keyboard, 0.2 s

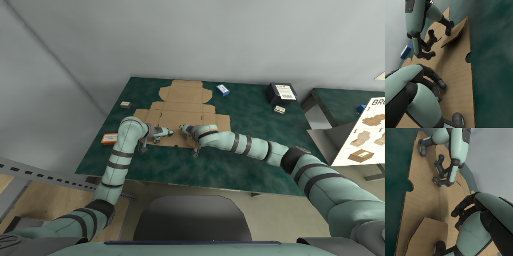R -18 550 322, 4 97 24, -75 -14 65, 30, tips 13 10 91, 13 69 91, 5 37 62. L -139 565 306, -4 100 8, -86 1 -51, 30, tips 13 -10 91, 13 -68 91, 5 -37 62. Base. Head 0 49. Camera 1346, 0 83 55, 100 0 0

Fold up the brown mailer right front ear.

R> f8 s1 L> z3
